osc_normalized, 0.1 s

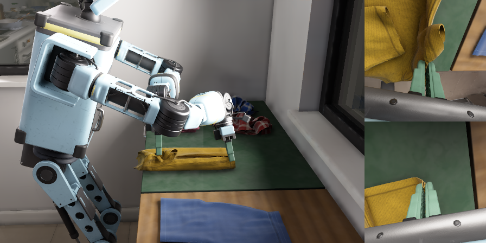R 564 -132 851, 20 -33 -92, 1 -94 33, 4. L 297 -137 883, 1 -37 -93, 1 -93 37, 4. Base. Camera 333 -1433 1533, 3 92 -38, 100 -4 0

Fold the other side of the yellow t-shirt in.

[-0.001, 0.024, 0.004, -0.045, -0.011, -0.001, 0.90, 0.006, 0.050, 0.008, -0.033, 0.008, 0.000, 0.88, 0.000, 0.000, 0.000]
